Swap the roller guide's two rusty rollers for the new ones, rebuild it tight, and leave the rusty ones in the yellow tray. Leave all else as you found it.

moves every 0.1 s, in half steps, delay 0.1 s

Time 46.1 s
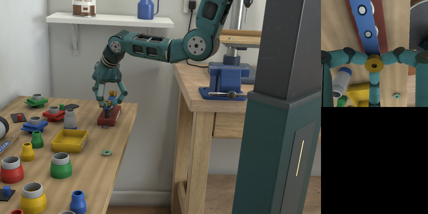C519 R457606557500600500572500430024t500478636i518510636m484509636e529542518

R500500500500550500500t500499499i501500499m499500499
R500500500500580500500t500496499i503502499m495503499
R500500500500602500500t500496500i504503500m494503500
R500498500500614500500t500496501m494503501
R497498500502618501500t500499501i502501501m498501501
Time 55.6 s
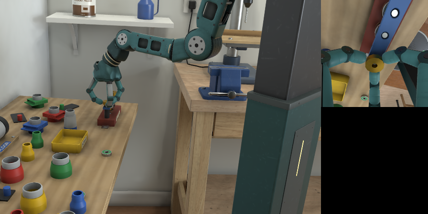C519 R457606558500600500598500478028t500476636i520511637m482510637e531542520

Rm507496495
R500500500500488500500
R500500500500454500500
R500500500500420500500
R500500500500398500500
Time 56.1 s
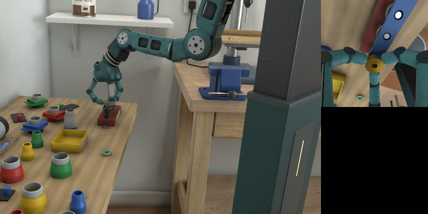C519 R457606558500600500600500500024t500479636i518510636m483510636e529541522

R500500500498386499500t500505497i492495495m507496496
R500500500498380499500t500506497i490495494m508495495
R500500500500380500500t500506496m509495494
R500498500500380500500i490495494
R498498499500380500500t500506497
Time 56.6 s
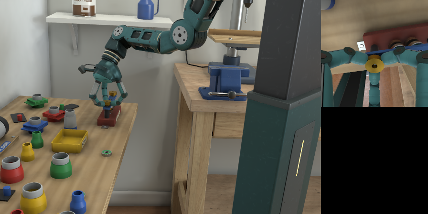C519 R457606558500600501550499587024t500479635i518510636m483510635e516534534

R498498499498380499500i490495494m509495495
R498498499498380499500
R498498499500380500500
R498498499500380500500
R500498497501378498500
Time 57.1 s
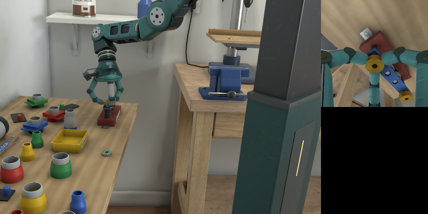C519 R457606558499600500445500583024t500479635i518510636m483510636e498522540

R500498497503378500500
R500500497503378500500
R500500497502380501500
R500500497502378501500
R500500497502378501500
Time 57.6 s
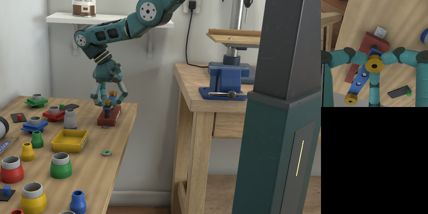C519 R457606558500600499401499488024t500479636i518510636m483510636e497525531

R500500497503378500500
R501500498503378502500i490496494
R501500498503378502500i490496494
R501500498503378502500i490496494
R501500498500378503500t500506496i490496494m509495494
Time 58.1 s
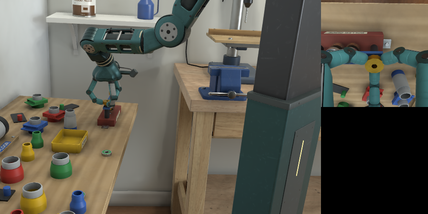C519 R457606558501600499456499410024t500479636i518510636m483510636e510535522

R501500498500380503500i490496494
R501498498502386504500i490496494
R501498498502392504500i490496494
R500498500502414504500t500504498i494498497m506497497
R500498500502456504500t500501500i499499500m501499500
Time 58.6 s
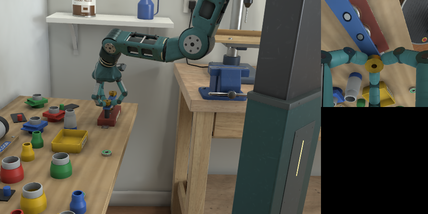C519 R457606558502600500564499423024t500479635i518510636m483510635e528541519

R500498500500492503500t500499500i501500500m499500500
R500500500500506503500t500499500i501501500m499501500
R500500500499522502500t500498499i501501499m498501499
R501500498499556502500t500497499i502501499m498501499
R500500500500586500500t500497500i503501500m497502500
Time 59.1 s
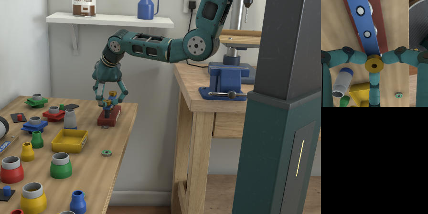C519 R457606557500600499563499422029t500476635i519511636m481511636e528541518

R497500500500604500500t500497500i502501500m498501500
R497498500500614500500m498501500
R497498500500618500500t500500501i501501500m498501500
R497498500501620498500m499501501
R497500500501620498500
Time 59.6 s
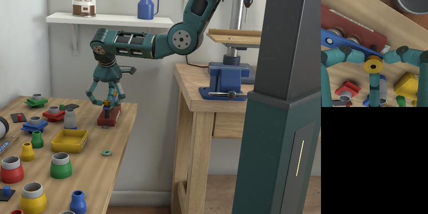C519 R457606557499600499468499405035t500473636i522513636m478513636e512535522

R498500499500620500500
R500500500498618499500
R500498503498618499500
R500498503500618500500
R502498501500618500500
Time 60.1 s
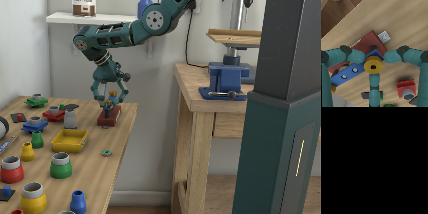C519 R457606557500600500401500485035t500474636i522513636m478513636e496524532

R502498501500618500500
R500498503498620499500
R499500502497620500500
R499500502499618502500
R503502500500620500500
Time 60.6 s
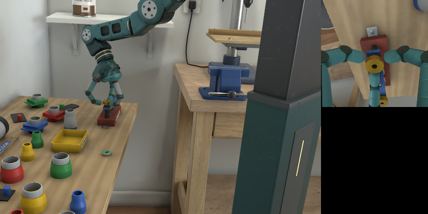C519 R457605558500600500433500574035t500474636i522513636m478513637e497521540

R501500498500618500500
R501500498499618502500
R502500501499618502500
R503500500500620500500
R501500498500620500500
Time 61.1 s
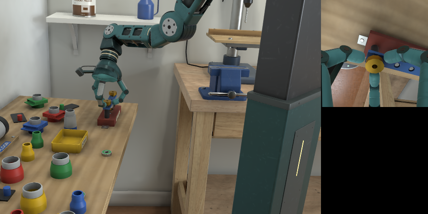C519 R457605558500600500545500589035t500474636i522513636m478513637e518535533

R501502498500618500500
R501500498502616501500t500503500i499499500m502499500
R501500498502610501500t500505500i496498500m504497500
R501500498502604501500t500505500
R498500499502578501500t500504500i496498500m504497500
